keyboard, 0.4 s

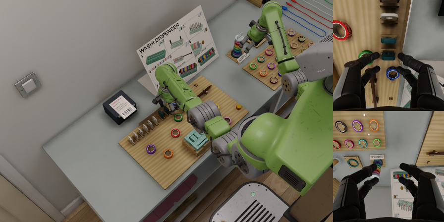R 334 1255 1156, -19 96 20, -74 0 -68, 50, tips 18 -33 147, 18 33 147, -18 33 147, -18 -33 147. L -55 1408 919, 0 100 0, -68 0 73, 40, tips 18 28 147, 18 -28 147, -18 -28 147, -18 28 147. Base. Camera 1462, -4 84 54, 100 5 0

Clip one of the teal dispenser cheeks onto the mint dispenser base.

L> d1 f1 x29 thumb 0 -10 -1 index 0 13 -2 middle 0 13 -2 ring 0 -13 -2
